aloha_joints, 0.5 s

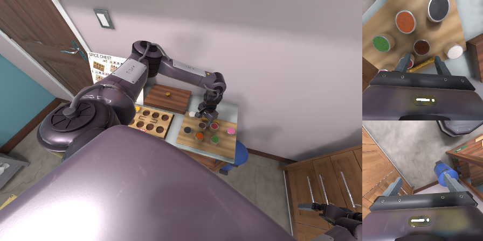R joints 0 4 28 105 11 -107 -39, 395 -430 104, 0 0 -100, 0 100 0, 110. L joints 82 35 -107 85 -67 -6 127, 498 182 89, 0 1 -100, 23 97 1, 65. Torso joints 828. Base. Head 40 58. Camera 108 44 724, 40 34 -85, 64 -77 0
[1.424, 0.610, -1.873, 1.487, -1.176, -0.096, 2.220, 0.59, 0.003, 0.067, 0.494, 1.826, 0.200, -1.864, -0.685, 1.00, 0.828, 0.000, 0.000, 0.000, 0.697, 1.021]

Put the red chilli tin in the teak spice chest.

[1.379, 0.376, -1.871, 1.251, -1.162, -0.065, 2.231, 0.59, 0.001, 0.064, 0.495, 1.824, 0.200, -1.858, -0.687, 1.00, 0.831, 0.000, 0.000, 0.000, 0.697, 1.021]
